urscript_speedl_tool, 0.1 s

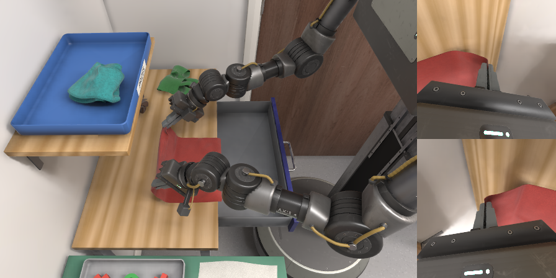R -156 689 601, -75 64 -17, 62 77 15, 2. L -162 688 376, -74 64 20, -62 -77 17, 2. Base. Camera 1557, -2 79 61, 100 2 0

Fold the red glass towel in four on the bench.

speedl(in_tool([-0.022, 0.026, -0.092, 0.00, 0.00, 0.00]), a=5) # right
rq_move(255) # right
speedl(in_tool([-0.016, -0.035, -0.092, 0.00, 0.00, 0.00]), a=5) # left
rq_move(255) # left
set_base([0.000, 0.000, 0.00])
